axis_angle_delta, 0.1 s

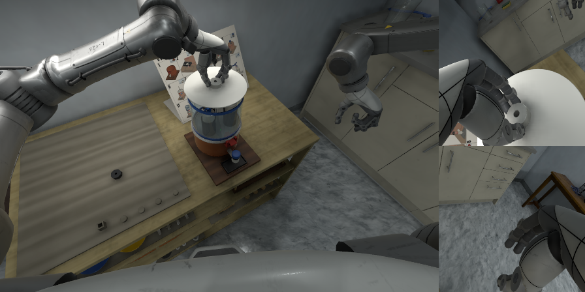R 490 -466 205, 0 0 -100, -51 -86 0, 42, tips 14 22 134, 26 79 135, 7 80 135, -11 44 71. L 596 -43 323, 1 -2 -100, -52 86 -2, 24, tips 15 -28 134, 26 -70 135, 7 -67 135, -11 -47 60. Base. Head -6 55. Camera 128 -9 668, 56 -6 -83, -10 -100 0

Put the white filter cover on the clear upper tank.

right position: 0.0 0.0 0.0; rotation: -1.00 0.06 -0.01 0.1; gripper: 4.2; thumb: 0.0 0.0 0.0; middle: 0.0 0.0 0.0; ring: 0.0 0.0 0.0
left position: 0.0 0.0 -0.5; gripper: 0.9; thumb: -0.1 -2.9 -1.0; index: -0.3 1.8 -0.7; middle: -0.1 1.1 -0.4; ring: 0.1 0.0 0.0
base: 0.0 0.0 0.0
head: 0.0 -0.1
